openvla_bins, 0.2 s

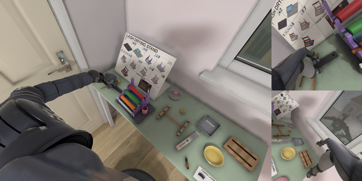R 454 280 384, 8 32 94, 21 -93 30, 96, tips 15 -12 123, 24 105 125, 7 107 126, -10 40 65, -21 39 60. L -166 -36 904, -3 53 84, -61 66 -44, 17, tips 15 -31 124, 24 -63 125, 7 -63 125, -9 -40 59, -21 -40 54. Base. Head 33 51. Camera 703, 0 -62 -78

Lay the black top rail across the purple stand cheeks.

128 128 128 128 128 128 255 128 128 128 128 128 128 128 128 128 128 128 128 128 128 128 128 126 125 128 128 128 6 128 128 128 128 128 128 128 128 128 128 128 127 128 127 127 128 128 128 128 128
